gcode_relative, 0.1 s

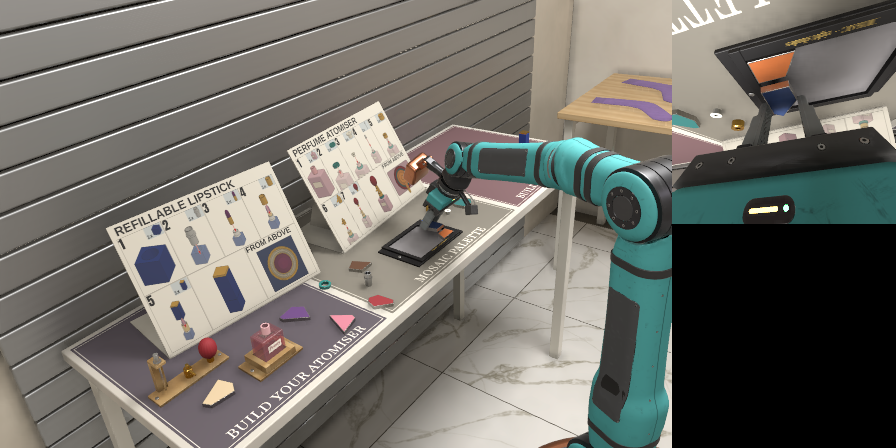R 585 -364 917, 47 -10 -88, 21 98 0, 37. Camera 41 966 1701, 47 -75 -47, -87 -48 -10

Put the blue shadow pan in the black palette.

G91 G1 X-0.2 Y0.1 Z-2.2 A0.0 B0.0 C0.0 S29.6
